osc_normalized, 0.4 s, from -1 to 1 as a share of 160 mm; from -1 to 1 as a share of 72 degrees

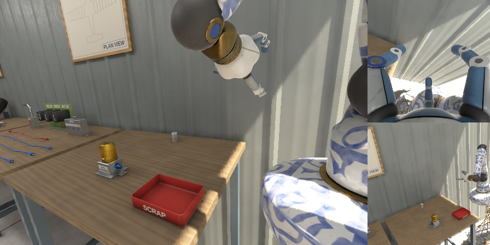R 306 -1 1174, 22 -94 -28, -97 -23 3, 102, tips 0 -59 147, 51 29 147, -51 29 147. Base. Camera 58 426 1171, 76 -60 -25, -64 -77 -8

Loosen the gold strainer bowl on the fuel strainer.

[0.000, 0.000, 0.000, 0.000, 0.000, 0.000, -0.44, 0.000, 0.000, 0.000, 0.000, 0.000, 0.000, 0.000, 0.000, 0.000, 0.045, -0.024, 0.023]
